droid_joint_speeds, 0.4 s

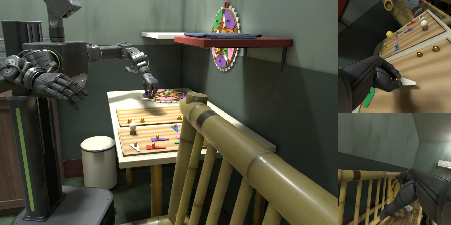R joints 114 125 -96 122 52 -37 61, 390 -577 258, 72 1 -69, 53 -65 54, 81, tips 13 -10 103, 18 89 104, 3 90 105, -11 90 102, -24 88 86. L joints 92 65 -96 132 69 -53 32, 432 147 101, 0 0 -100, -75 66 0, 6, tips 13 -28 104, 20 -45 106, 5 -47 105, -8 -35 52, -18 -33 47. Torso joints 577. Base. Camera 694 -1237 437, -11 95 -29, 99 12 1

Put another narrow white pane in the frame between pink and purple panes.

[0.00, 0.00, 0.00, 0.00, 0.00, 0.00, 0.00, 0.00, 0.000, 0.000, 0.000, 0.000, 0.000, 0.000, 0.000, 0.000, 0.000, 0.000, 0.000, 0.000, 0.000, 0.000, 0.000, -0.07, 0.76, 0.09, -0.30, 0.89, 0.04, -1.51, 1.00, 0.000, 0.000, 0.000, 0.000, 0.000, 0.000, 0.000, 0.000, 0.000, 0.000, 0.000, 0.000, 0.000, 0.000, 0.000, 0.000, 0.000, 0.000, 0.000]
